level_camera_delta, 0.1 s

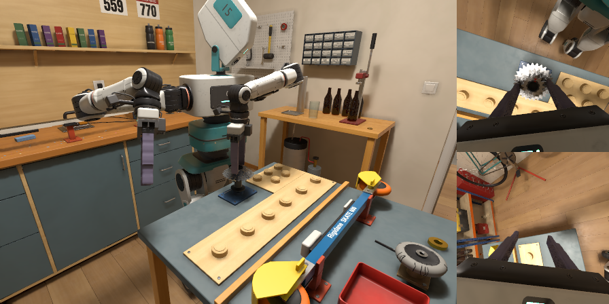R -202 279 528, 4 87 -50, -36 48 80, 77. L 36 365 807, 0 100 -1, 32 1 95, 73. Base. Camera 481, 0 36 93, 100 0 0

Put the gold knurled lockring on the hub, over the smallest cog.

L500494500
